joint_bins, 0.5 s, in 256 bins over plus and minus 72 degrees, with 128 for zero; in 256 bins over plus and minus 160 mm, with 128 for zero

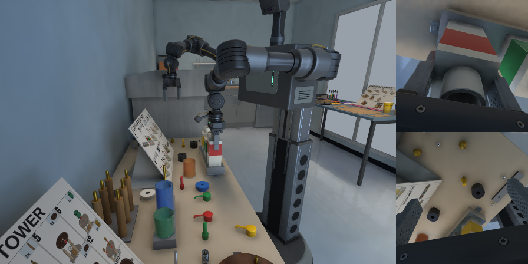R joints 142 60 -144 118 -74 18 -159, 419 -460 301, 0 0 -100, -88 -47 0, 110. L joints 95 -4 -110 110 -69 -3 4, 381 -6 137, 0 0 -100, -33 -94 0, 58. Torso joints 803. Base. Camera 870 804 486, -42 -86 -29, -89 45 -1

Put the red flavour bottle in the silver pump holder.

128 128 128 128 128 128 128 255 123 127 124 124 130 124 125 113 128 128 128 128
